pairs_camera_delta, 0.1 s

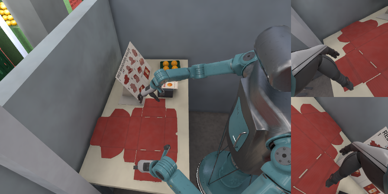R 25 25 1114, 21 61 76, -97 5 22, 96, tips 15 -12 123, 21 106 124, 4 106 125. L 22 339 845, 25 40 88, 97 -7 -24, 96, tips 15 12 123, 21 -106 124, 4 -106 125. Base. Camera 952, -10 -67 -74

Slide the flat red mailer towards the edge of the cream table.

R: position x=-20 y=+8 z=+13 rotation rx=-0.1 ry=+0.1 rz=+0.1 thumb thumb_x=+0 thumb_y=+0 thumb_z=+0 | L: position x=+0 y=+0 z=+0
